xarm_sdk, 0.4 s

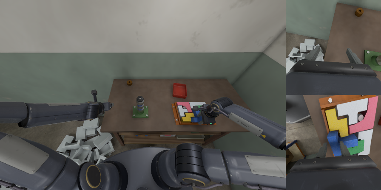R 284 -438 72, 14 -4 -99, 95 -27 15, 42. L 472 178 117, 64 -3 -77, -5 -100 0, 90. Camera 47 -13 700, 63 -10 -77, -17 -99 0
right.set_servo_cartesian([283.6, -437.9, 72.3, 171.5, -0.2, 73.9])
right.set_gripper_position(325)
left.set_servo_cartesian([472.2, 178.4, 116.8, 179.7, -40.0, -2.6])
left.set_gripper_position(695)

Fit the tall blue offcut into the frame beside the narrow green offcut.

right.set_servo_cartesian([281.4, -437.8, 72.1, 172.3, -0.1, 74.5])
right.set_gripper_position(322)
left.set_servo_cartesian([472.2, 178.3, 116.7, 179.7, -39.9, -2.6])
